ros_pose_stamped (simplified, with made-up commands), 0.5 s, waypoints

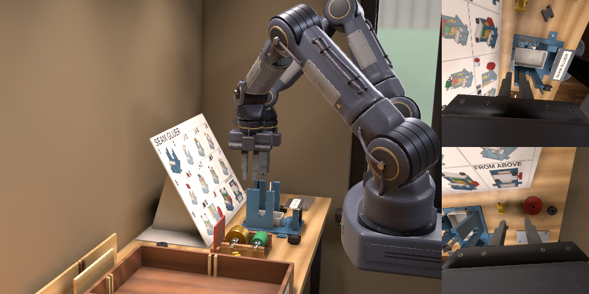R 431 -298 113, 0 0 -100, 1 -100 0, 36. L 436 -117 141, 0 1 -100, -100 -5 0, 14. Base. Camera 105 1397 552, 26 -94 -21, -96 -27 2
right_pose: {position: {x: 0.4315, y: -0.2979, z: 0.1129}, orientation: {x: -1.000, y: -0.004, z: 0.001, w: 0.000}}
right_gripper: {position: 0.0359}
left_pose: {position: {x: 0.4356, y: -0.1169, z: 0.1411}, orientation: {x: -0.723, y: 0.691, z: 0.001, w: 0.003}}
left_gripper: {position: 0.0137}
base: {forward: 0.0000, left: 0.0000, turn_left: 0.000}

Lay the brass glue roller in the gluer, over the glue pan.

right_pose: {position: {x: 0.4314, y: -0.2977, z: 0.1130}, orientation: {x: -1.000, y: -0.004, z: 0.001, w: 0.000}}
left_pose: {position: {x: 0.4005, y: -0.0515, z: 0.1739}, orientation: {x: -0.875, y: 0.483, z: 0.001, w: 0.003}}
left_gripper: {position: 0.0563}
base: {forward: -0.0002, left: -0.0001, turn_left: 0.000}
